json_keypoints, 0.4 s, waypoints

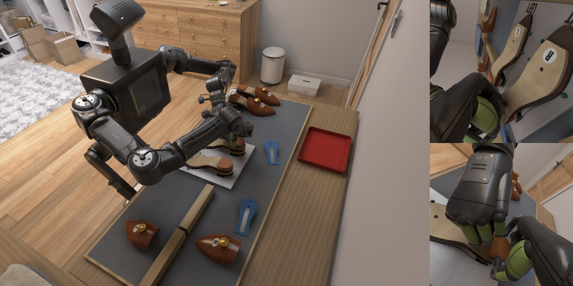R 466 60 83, 0 -1 -100, -1 100 -1, 28, tips 17 18 108, 17 77 109, 6 45 63, -10 43 56, -22 42 51. L 416 66 80, 60 -1 -80, 1 100 -1, 0, tips 21 -44 80, 17 -49 125, 6 -44 74, -10 -40 66, -22 -39 60. Base. Camera 758 -614 775, -37 62 -69, 88 47 -5
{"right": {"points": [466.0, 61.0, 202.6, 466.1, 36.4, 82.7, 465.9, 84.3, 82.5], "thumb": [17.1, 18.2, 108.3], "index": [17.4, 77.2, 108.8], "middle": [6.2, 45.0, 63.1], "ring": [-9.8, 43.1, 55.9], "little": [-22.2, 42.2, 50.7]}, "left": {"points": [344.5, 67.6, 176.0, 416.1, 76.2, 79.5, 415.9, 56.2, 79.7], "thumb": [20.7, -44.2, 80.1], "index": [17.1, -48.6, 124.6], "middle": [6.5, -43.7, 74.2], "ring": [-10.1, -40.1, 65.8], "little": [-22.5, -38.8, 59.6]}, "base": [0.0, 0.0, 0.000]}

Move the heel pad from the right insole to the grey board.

{"right": {"points": [481.4, 40.6, 217.6, 482.4, 23.9, 97.6, 481.9, 57.3, 97.6], "thumb": [18.0, 40.0, 99.2], "index": [19.9, 56.4, 99.5], "middle": [6.2, 45.1, 63.9], "ring": [-10.0, 42.4, 57.5], "little": [-21.9, 42.3, 50.6]}, "left": {"points": [345.3, 67.2, 180.6, 416.1, 76.2, 83.6, 415.9, 56.2, 83.7], "thumb": [20.7, -44.3, 79.9], "index": [15.8, -62.9, 128.1], "middle": [6.3, -43.7, 74.9], "ring": [-10.2, -40.1, 65.7], "little": [-22.1, -38.7, 60.0]}, "base": [-0.1, -0.4, 0.000]}
